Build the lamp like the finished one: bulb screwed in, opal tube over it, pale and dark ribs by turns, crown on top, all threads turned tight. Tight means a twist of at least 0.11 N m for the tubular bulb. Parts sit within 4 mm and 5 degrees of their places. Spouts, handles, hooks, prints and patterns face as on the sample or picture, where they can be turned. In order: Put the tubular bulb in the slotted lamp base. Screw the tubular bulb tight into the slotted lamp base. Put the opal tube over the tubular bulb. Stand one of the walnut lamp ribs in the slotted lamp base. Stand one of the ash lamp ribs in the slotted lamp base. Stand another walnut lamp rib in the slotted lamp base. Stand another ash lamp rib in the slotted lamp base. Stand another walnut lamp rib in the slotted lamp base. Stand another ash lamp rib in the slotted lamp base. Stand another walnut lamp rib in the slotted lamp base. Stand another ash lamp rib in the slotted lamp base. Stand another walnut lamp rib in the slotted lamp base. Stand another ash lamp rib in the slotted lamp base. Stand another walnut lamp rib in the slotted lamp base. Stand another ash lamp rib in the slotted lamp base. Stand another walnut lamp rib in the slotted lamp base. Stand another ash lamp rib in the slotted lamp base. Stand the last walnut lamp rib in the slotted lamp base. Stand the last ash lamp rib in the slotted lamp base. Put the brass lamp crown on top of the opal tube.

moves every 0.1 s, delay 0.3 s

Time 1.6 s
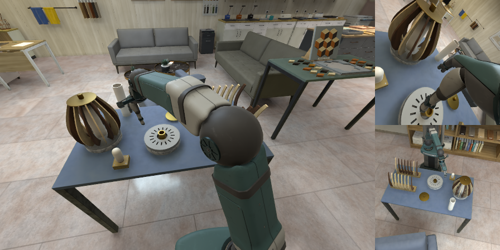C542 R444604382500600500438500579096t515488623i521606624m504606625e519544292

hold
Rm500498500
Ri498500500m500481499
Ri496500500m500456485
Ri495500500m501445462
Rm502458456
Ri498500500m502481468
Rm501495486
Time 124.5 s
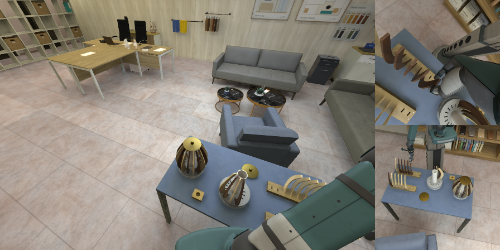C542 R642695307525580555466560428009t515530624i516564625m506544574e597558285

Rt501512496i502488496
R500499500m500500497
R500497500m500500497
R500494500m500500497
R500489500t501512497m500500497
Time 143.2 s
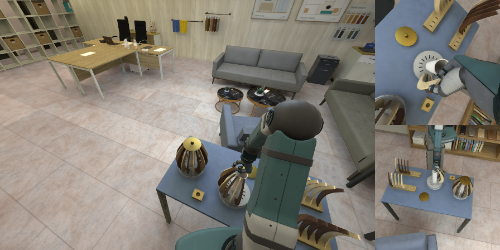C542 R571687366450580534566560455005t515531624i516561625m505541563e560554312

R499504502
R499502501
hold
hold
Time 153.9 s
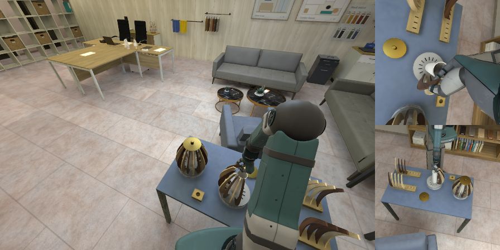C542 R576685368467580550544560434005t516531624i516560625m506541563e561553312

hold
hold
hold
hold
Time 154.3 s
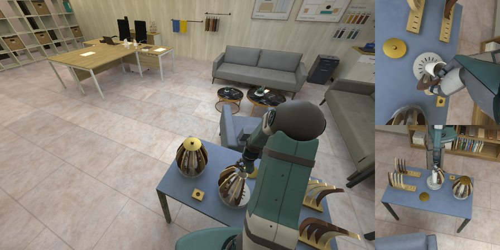C542 R576685368467580550544560433005t516530624i516560625m506541563e561553311

R500500500
R499501500
R499502501
R498502502
R498503504
R497504504
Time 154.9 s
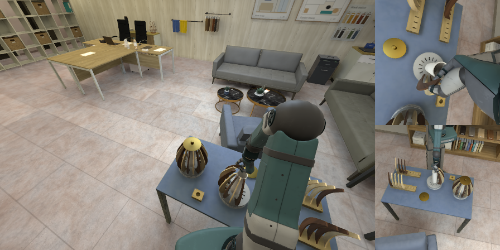C542 R576686368467580550544560434005t516530624i516560625m506541563e561553312

R500500499
hold
hold
hold
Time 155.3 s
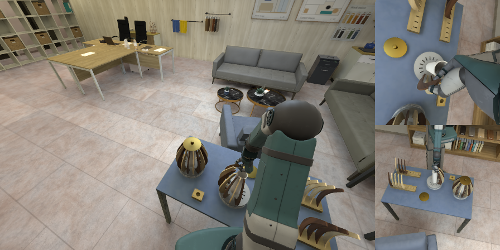C542 R576686369467580550544560434005t516530624i516559625m506541563e561554313

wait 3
R501499500
R500497500
R500496500
R500496500
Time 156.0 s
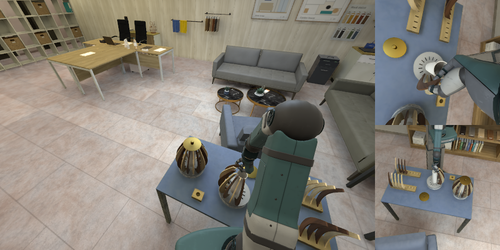C542 R576686368467580550544560434005t516530624i516559625m506541563e561553312

hold
R500499500
hold
hold
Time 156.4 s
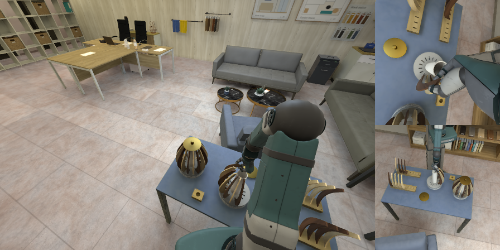C542 R576684368467580550544560433005t516530624i516560625m506541563e561553311

hold
hold
hold
hold
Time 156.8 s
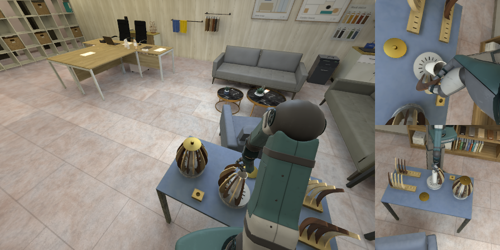C542 R576684368467580550544560433005t516531624i516560625m506541563e560553311

R501500499
R502501498
R502501498
R501501498
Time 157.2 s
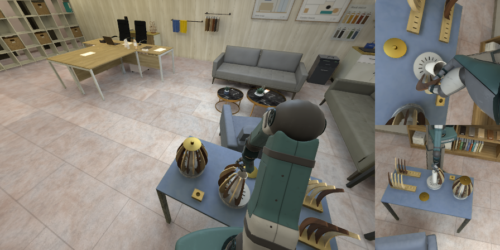C542 R576684368467580550544560433005t516531624i516560625m506541563e560553311

R501501498
R501501498
R501501498500499500500
R501501499
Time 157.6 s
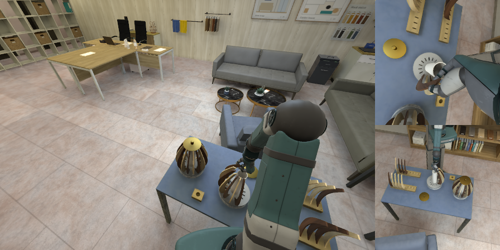C542 R577684367467580550544560433005t516531624i516560625m506541563e561553311

R500502499
R500502499
R501501498
R502500498
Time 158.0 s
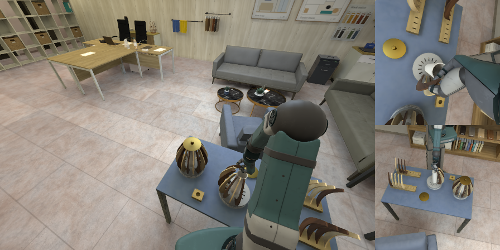C542 R577685367466580550545560434005t516531624i516560625m506541563e561553311

R502501498
R501502499
R500503499
R499503501
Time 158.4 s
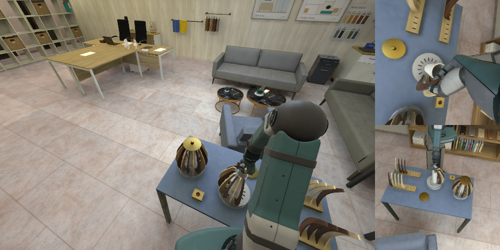C542 R577685366466580550545560434005t516531624i516560625m506541563e562553311

R498502503
R497501505
R497501505
R497501505
